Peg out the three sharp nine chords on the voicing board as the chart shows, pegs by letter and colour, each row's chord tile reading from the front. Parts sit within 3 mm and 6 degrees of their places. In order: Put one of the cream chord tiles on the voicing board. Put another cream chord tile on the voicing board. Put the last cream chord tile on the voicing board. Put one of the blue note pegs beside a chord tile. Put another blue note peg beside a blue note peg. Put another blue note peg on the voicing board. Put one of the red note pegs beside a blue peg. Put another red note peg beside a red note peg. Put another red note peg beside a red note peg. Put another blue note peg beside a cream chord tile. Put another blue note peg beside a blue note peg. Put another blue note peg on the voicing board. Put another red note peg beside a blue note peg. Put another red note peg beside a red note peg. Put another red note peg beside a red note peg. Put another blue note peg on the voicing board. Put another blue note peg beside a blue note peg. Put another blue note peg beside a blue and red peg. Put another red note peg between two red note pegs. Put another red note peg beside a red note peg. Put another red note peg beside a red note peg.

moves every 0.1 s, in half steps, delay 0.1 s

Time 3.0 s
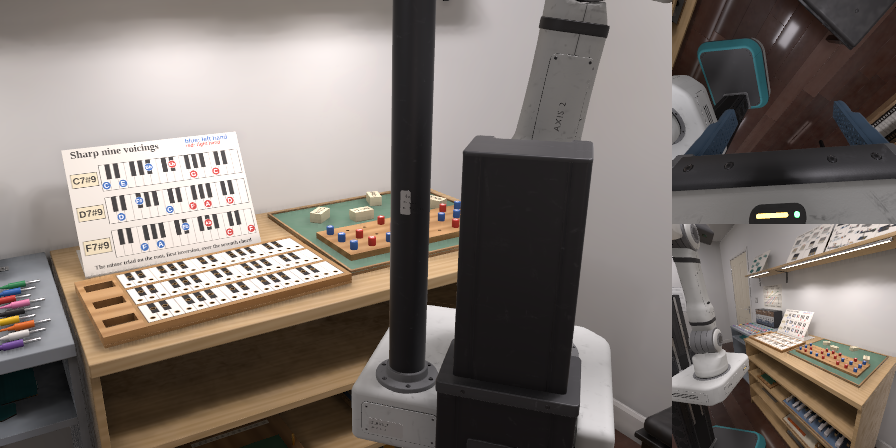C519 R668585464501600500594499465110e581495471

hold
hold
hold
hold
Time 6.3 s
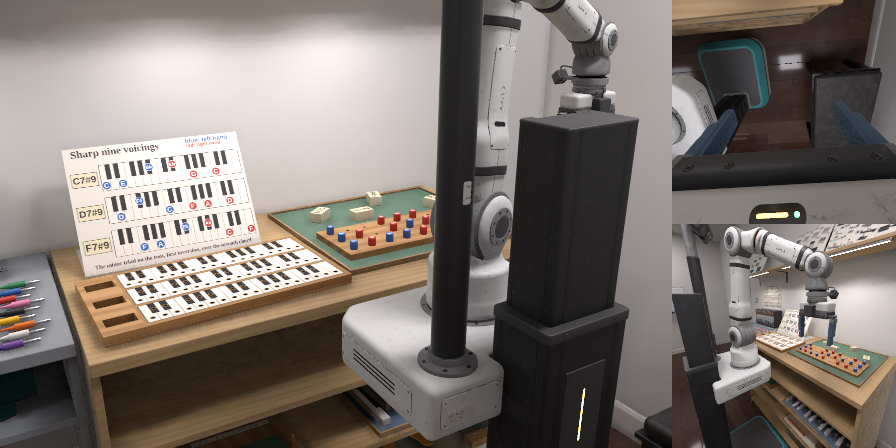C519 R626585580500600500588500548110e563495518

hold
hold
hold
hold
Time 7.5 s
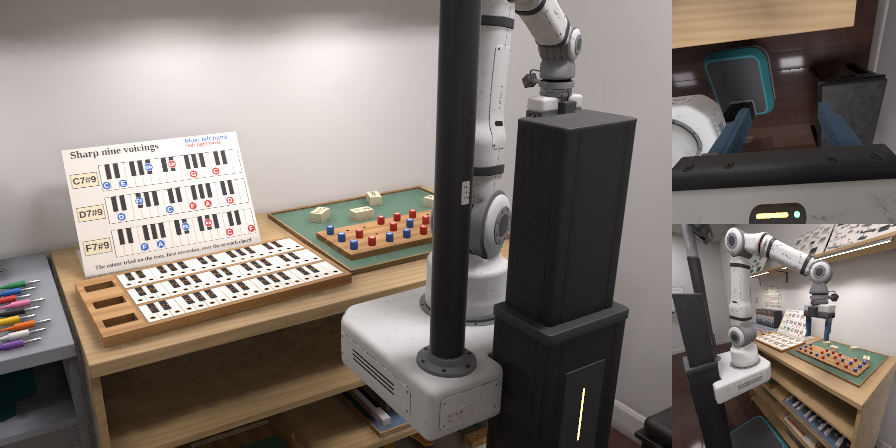C519 R608589591501600500590499544067e561495519

R414520558503518501500
R414520558503518503500
R414520558503518503500
R414520558504518501500
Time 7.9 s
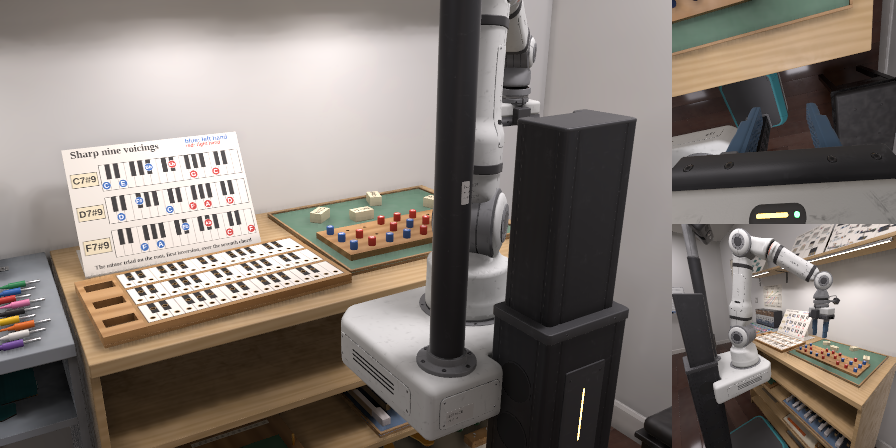C519 R589593604500600502595499532050e560496523

R414522558504518501500
R414522558503518503500
R414522558503518503500
R414524558504518501500
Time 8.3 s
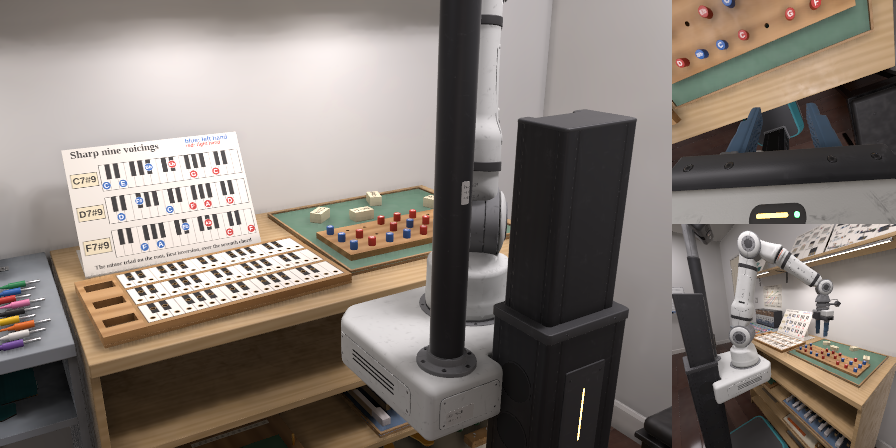C519 R570598616500600504598500518050e559497532

R414524558504518501500
R414524560504518501500
R414524560503518501500
R414526558503518501500
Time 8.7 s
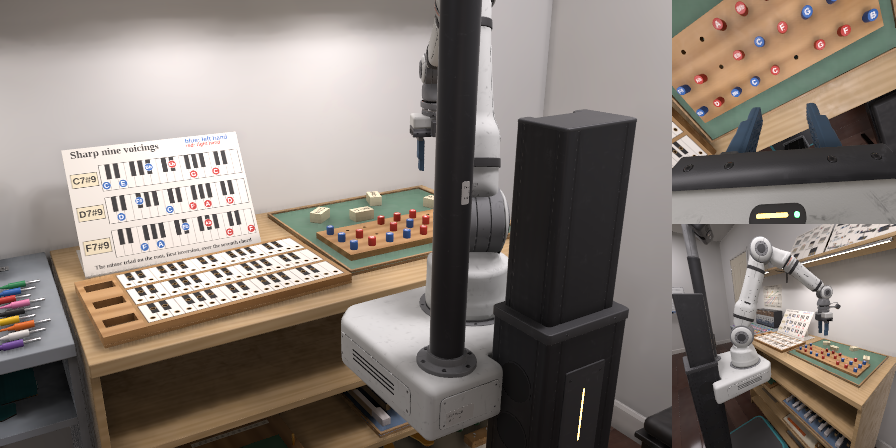C519 R553602627501600506600499507050e556499540

R416528557504518501500
R416528557504518501500
R416528559504518501500
R416530559504518501500
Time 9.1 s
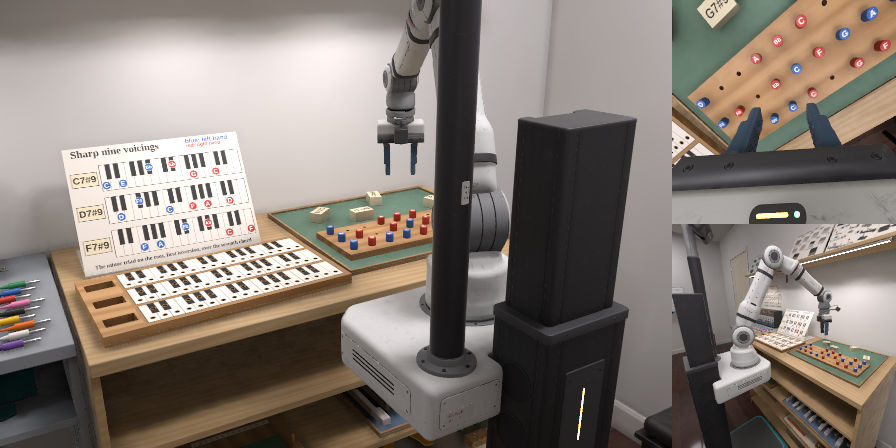C519 R532609640502600508600499491050e547506556

R418532557504518501500
R418534557504518501500
R418534557504518501500
R418536557504518501500
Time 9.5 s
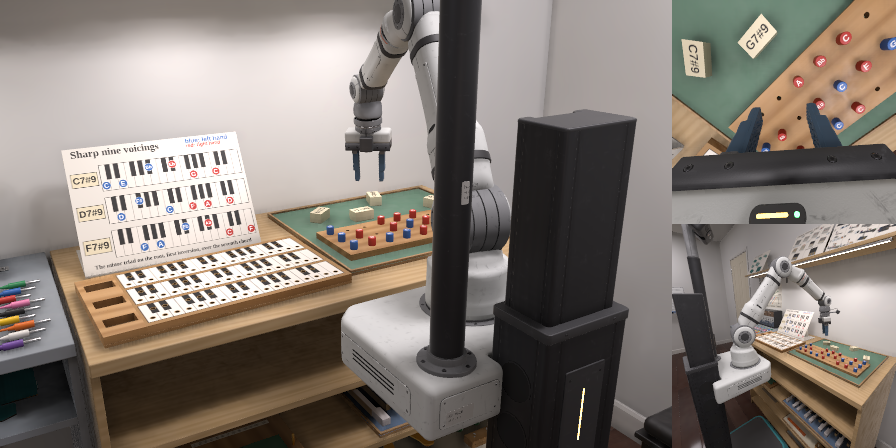C519 R514616652503599511597499478050e537515568

R419540554504516499500
R421544554502516499500
R423548553503516501500
R430552548504514501500
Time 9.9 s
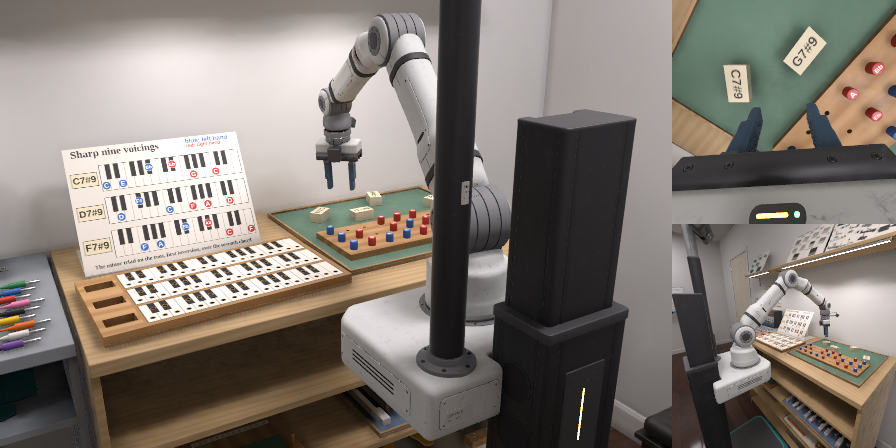C519 R498624663505599511594499467050e529525577

R439556543504510499500
R452554533502506499500
R470550523
R485536511
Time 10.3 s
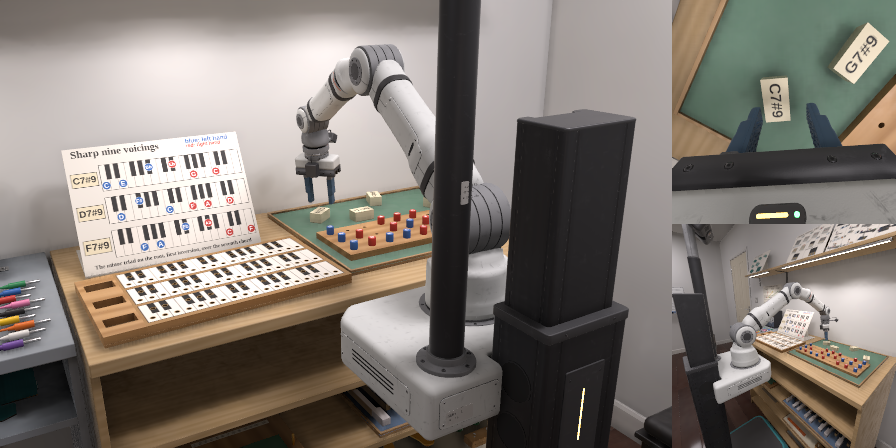C519 R485636671506599512592499460050e520540586

R495524504
hold
R500502500
hold
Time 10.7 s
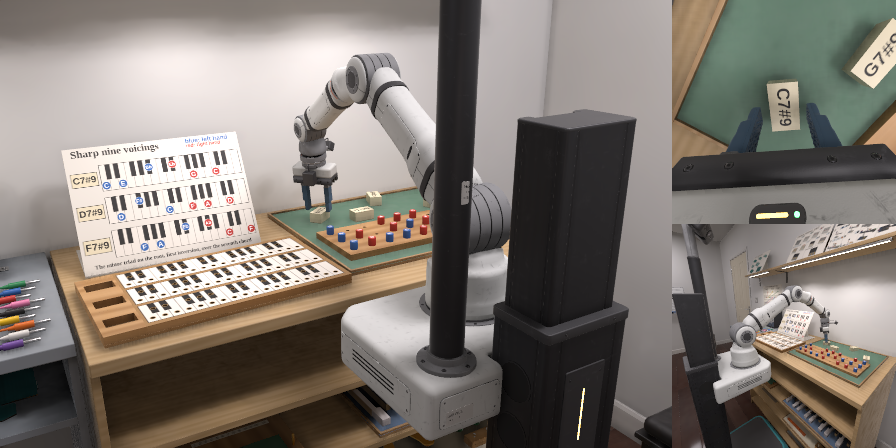C519 R484641672506599513592500461050e518544588

hold
R503498503
R506496506501502502500
R504496507
hold
